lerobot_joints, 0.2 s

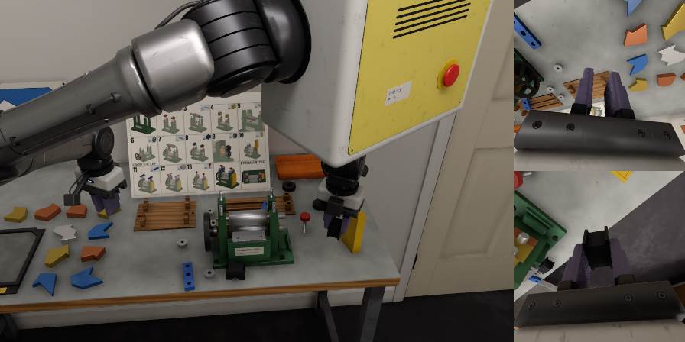R joints 37 25 -120 129 21 -90 1, 91 -76 148, 0 0 -100, -89 -46 0, 29. L joints 51 61 -87 105 62 -65 -12, 414 341 189, 0 -1 -100, 88 48 0, 18. Torso joints 702. Base. Camera -422 521 830, 66 -48 -57, -59 -81 -1
{"right_j1.pos": 36.6, "right_j2.pos": 24.8, "right_j3.pos": -119.6, "right_j4.pos": 129.1, "right_j5.pos": 20.6, "right_j6.pos": -90.3, "right_j7.pos": 1.3, "right_grip.pos": 31, "left_j1.pos": 51.3, "left_j2.pos": 60.7, "left_j3.pos": -87.2, "left_j4.pos": 104.8, "left_j5.pos": 62.5, "left_j6.pos": -65.5, "left_j7.pos": -11.7, "left_grip.pos": 20, "t1.pos": 702.3, "forward.pos": 0.0, "left.pos": 0.0, "turn_left.pos": 0.0}

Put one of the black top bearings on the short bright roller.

{"right_j1.pos": 41.6, "right_j2.pos": 21.1, "right_j3.pos": -114.8, "right_j4.pos": 133.4, "right_j5.pos": 29.5, "right_j6.pos": -95.9, "right_j7.pos": -1.4, "right_grip.pos": 0, "left_j1.pos": 51.2, "left_j2.pos": 60.7, "left_j3.pos": -87.2, "left_j4.pos": 104.7, "left_j5.pos": 62.5, "left_j6.pos": -65.4, "left_j7.pos": -11.7, "left_grip.pos": 20, "t1.pos": 703.1, "forward.pos": 0.0, "left.pos": -0.2, "turn_left.pos": 0.0}
